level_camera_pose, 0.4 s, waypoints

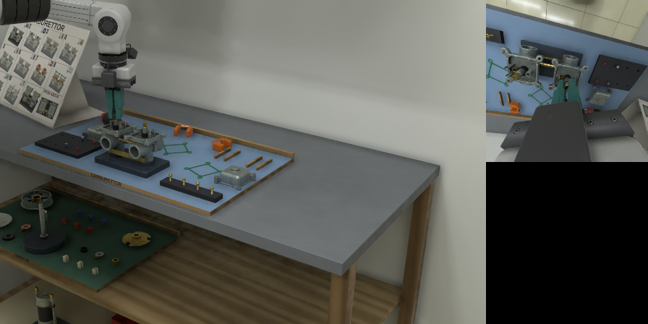R -303 564 1611, 0 100 0, -99 0 17, 8. Base. Camera 705, 1 39 92, 100 -2 0
R424641653500600500401500517008 B500500500

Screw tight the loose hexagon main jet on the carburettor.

R424641653500600500445500583015
